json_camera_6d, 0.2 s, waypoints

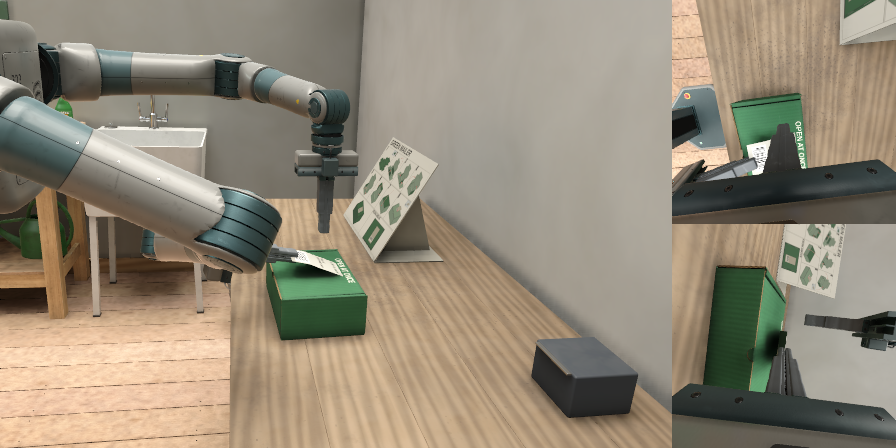R -93 64 1177, 89 14 44, 26 -93 -24, 0. L -27 6 1256, -5 95 30, 97 -3 24, 0. Base. Camera 542, 5 -95 -30
{"right": {"position": [-0.093, 0.064, 1.177], "rotation": [-0.376, -0.332, 0.865, 0.264, -0.933, -0.244], "gripper": 0.000}, "left": {"position": [-0.027, 0.006, 1.256], "rotation": [-0.236, -0.301, 0.924, 0.971, -0.028, 0.239], "gripper": 0.000}, "base": [0.000, 0.000, 0.000]}

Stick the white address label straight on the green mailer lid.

{"right": {"position": [-0.100, 0.081, 1.180], "rotation": [-0.376, -0.330, 0.866, 0.263, -0.934, -0.242], "gripper": 0.000}, "left": {"position": [-0.015, 0.033, 1.222], "rotation": [-0.227, -0.299, 0.927, 0.973, -0.025, 0.230], "gripper": 0.000}, "base": [0.000, 0.000, 0.000]}
